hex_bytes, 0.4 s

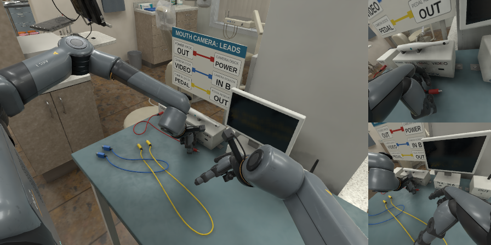R 86 436 384, -65 73 22, 58 28 77, 71, tips 17 -13 122, 29 105 124, 6 44 75, -13 40 67. L 50 574 622, 25 96 -8, -9 -6 -99, 10, tips 17 -28 108, 26 -64 109, 6 -44 75, -13 -40 66. Base. Camera 586, 2 59 81, 100 -3 0

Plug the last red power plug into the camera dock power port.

8008008008008008004378008008008008008008008008008008008007D87F08AE7FA7F6803E648017F37FE800800800800800800800800800800800800
